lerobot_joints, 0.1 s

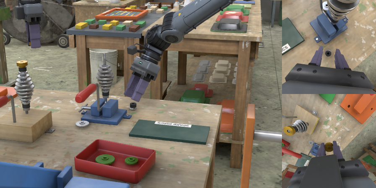R joints 102 62 -125 127 -67 -9 -161, 345 -303 232, 0 0 -100, -73 -68 0, 27. L joints 62 17 -134 112 -5 -58 -79, 248 -14 53, 35 -35 -87, -71 -70 0, 41. Torso joints 628. Base. Camera 1509 345 513, -91 -24 -33, -25 97 0
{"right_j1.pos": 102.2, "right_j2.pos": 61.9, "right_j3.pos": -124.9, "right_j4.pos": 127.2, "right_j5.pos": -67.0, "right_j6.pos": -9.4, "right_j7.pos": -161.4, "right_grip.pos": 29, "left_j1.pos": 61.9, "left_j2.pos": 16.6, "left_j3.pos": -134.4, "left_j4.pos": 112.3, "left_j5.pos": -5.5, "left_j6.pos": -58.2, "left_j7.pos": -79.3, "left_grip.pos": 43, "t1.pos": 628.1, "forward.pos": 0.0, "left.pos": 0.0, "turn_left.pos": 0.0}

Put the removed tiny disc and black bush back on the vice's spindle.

{"right_j1.pos": 102.1, "right_j2.pos": 61.9, "right_j3.pos": -125.0, "right_j4.pos": 127.1, "right_j5.pos": -66.9, "right_j6.pos": -9.5, "right_j7.pos": -161.5, "right_grip.pos": 0, "left_j1.pos": 61.3, "left_j2.pos": 16.8, "left_j3.pos": -134.5, "left_j4.pos": 111.7, "left_j5.pos": -4.1, "left_j6.pos": -57.9, "left_j7.pos": -80.7, "left_grip.pos": 43, "t1.pos": 629.1, "forward.pos": 0.1, "left.pos": 0.0, "turn_left.pos": 0.0}
